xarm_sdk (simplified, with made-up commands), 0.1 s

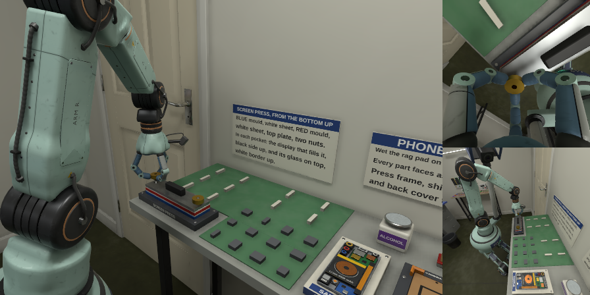R 165 271 51, 0 0 -100, -57 -82 0, 26, tips 0 -23 132, 17 9 132, -18 8 132. Base. Camera 147 -530 422, 25 91 -33, 96 -27 0
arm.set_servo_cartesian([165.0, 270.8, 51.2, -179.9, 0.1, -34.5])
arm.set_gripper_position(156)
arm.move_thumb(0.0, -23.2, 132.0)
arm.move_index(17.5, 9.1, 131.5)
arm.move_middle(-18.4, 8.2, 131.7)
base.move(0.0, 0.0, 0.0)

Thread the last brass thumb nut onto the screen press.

arm.set_servo_cartesian([164.5, 272.1, 51.2, -179.8, 0.1, -34.5])
arm.set_gripper_position(68)
arm.move_thumb(0.0, -18.5, 129.7)
arm.move_index(15.5, 7.1, 130.5)
arm.move_middle(-16.1, 6.1, 130.6)
base.move(0.1, 0.0, 0.0)
